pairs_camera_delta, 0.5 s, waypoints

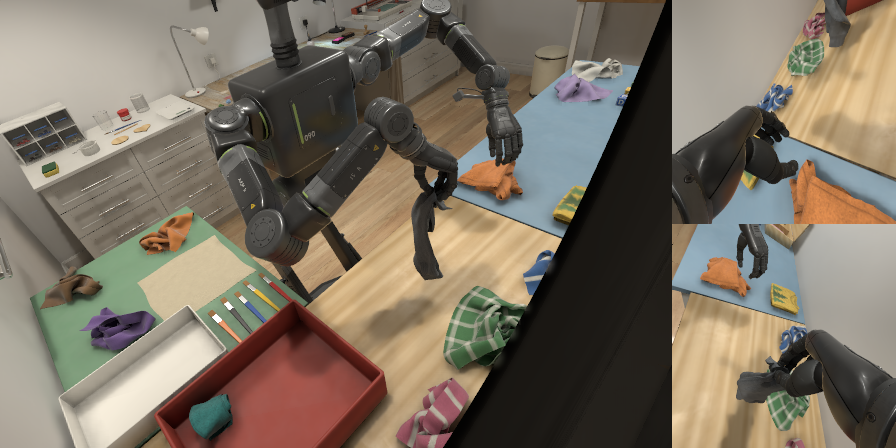R 210 -72 847, 10 77 63, 96 -24 14, 0, tips 17 42 122, 21 57 125, 5 56 125, -13 52 122, -27 54 109. L 466 -194 1123, 17 80 58, -4 -58 81, 40, tips 15 -19 124, 21 -74 126, 4 -74 125, -13 -75 122, -27 -76 109. Base. Camera 1619, -17 -75 -64

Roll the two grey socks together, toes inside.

R: position x=+44 y=-30 z=+37 rotation rx=-0.2 ry=-0.5 rz=-0.7 thumb thumb_x=+0 thumb_y=+11 thumb_z=-4 index index_x=+0 index_y=-9 index_z=-3 middle middle_x=+0 middle_y=-2 middle_z=-1 ring ring_x=+0 ring_y=+0 ring_z=+0 little little_x=+0 little_y=+0 little_z=+0 | L: position x=+0 y=+0 z=+0 grip=+1 thumb thumb_x=+0 thumb_y=+0 thumb_z=+0 middle middle_x=+0 middle_y=+0 middle_z=+0 little little_x=+0 little_y=+0 little_z=+0 | base forward=+0 left=+0 turn_left=+0.0
